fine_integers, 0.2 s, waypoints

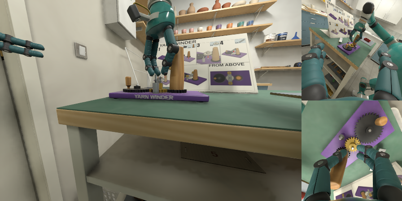R 472 -8 77, 0 -1 -100, 80 60 -1, 24, tips 0 -21 145, 12 20 147, -12 20 146. L 407 315 156, 33 -94 -7, -88 -33 33, 126, tips 0 75 145, 12 -74 147, -12 -74 147. Base. Camera 182 4 43, 98 4 -18, 4 -100 0
47227,-754,7742,14031,28083,-138,2362,0,-2101,14536,1152,1980,14673,-1151,1962,14643,40691,31493,15613,16061,-7715,11740,12610,0,7514,14544,1152,-7409,14653,-1151,-7409,14653,0,0,0

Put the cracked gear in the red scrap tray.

47228,-752,5842,14039,28083,-118,2472,0,-2121,14601,1151,2002,14721,-1151,2000,14690,40700,31488,15615,16061,-7714,11739,12610,0,7516,14543,1151,-7410,14652,-1152,-7410,14652,-17,1,-1
